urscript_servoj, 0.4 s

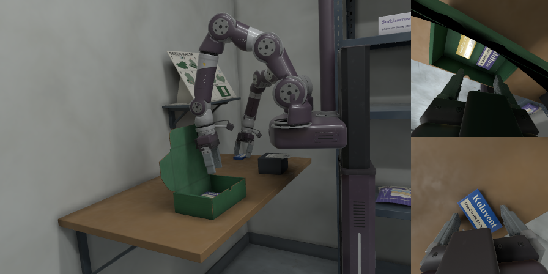R joints 53 63 22 62 29 43 -129, 396 -513 19, 20 28 -94, 80 -61 -1, 94. L joints 3 23 25 117 -1 24 -2, 332 204 135, -16 0 -99, 0 -100 0, 70. Torso joints 761. Base. Camera -28 1309 433, 33 -93 -16, -95 -32 -8
servoj([0.9275, 1.1031, 0.3754, 1.0763, 0.5019, 0.7558, -2.2436]) # right
rq_move(0) # right
servoj([0.0524, 0.4064, 0.4433, 2.0355, -0.0256, 0.4166, -0.0271]) # left
rq_move(65) # left
set_torso([0.761])
set_base([0.000, 0.000, 0.0000])

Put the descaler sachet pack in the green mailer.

servoj([0.9286, 1.1074, 0.3731, 1.0725, 0.4981, 0.7604, -2.2410]) # right
rq_move(194) # right
